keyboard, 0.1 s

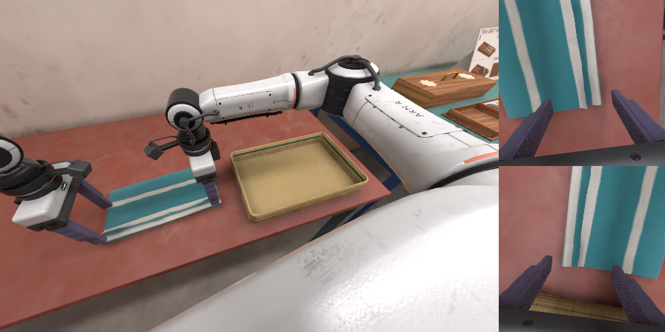R -118 427 275, 0 100 0, -36 0 93, 90. L -386 427 169, 0 100 -1, 36 -1 -93, 90. Base. Head -25 50. Camera 1291, 0 77 64, 100 0 0

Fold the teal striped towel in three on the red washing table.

R> a1 w1 L> w1
